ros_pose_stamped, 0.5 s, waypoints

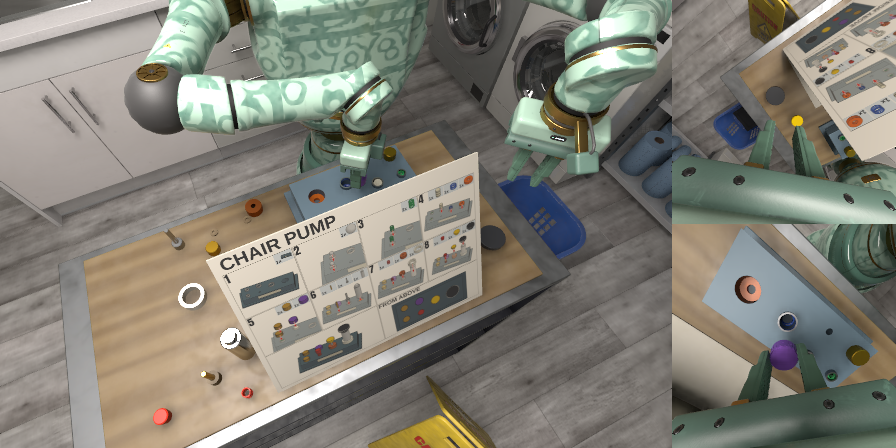R 382 -38 119, -1 -1 -100, -89 45 0, 32. L 540 185 256, 0 -1 -100, -55 -84 1, 24. Base. Camera 817 -162 729, -48 8 -87, 22 98 -3
right_pose: {position: {x: 0.3818, y: -0.0381, z: 0.1193}, orientation: {x: 0.525, y: -0.851, z: 0.002, w: 0.004}}
right_gripper: {position: 0.0318}
left_pose: {position: {x: 0.5401, y: 0.1853, z: 0.2556}, orientation: {x: 0.958, y: -0.287, z: 0.000, w: 0.003}}
left_gripper: {position: 0.0236}
base: {forward: 0.0000, left: 0.0000, turn_left: 0.000}

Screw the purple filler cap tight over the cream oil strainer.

right_pose: {position: {x: 0.3730, y: 0.0074, z: 0.0946}, orientation: {x: 0.585, y: -0.811, z: -0.001, w: 0.000}}
right_gripper: {position: 0.0270}
left_pose: {position: {x: 0.5405, y: 0.1854, z: 0.2555}, orientation: {x: 0.958, y: -0.287, z: 0.000, w: 0.003}}
base: {forward: -0.0001, left: -0.0001, turn_left: 0.000}
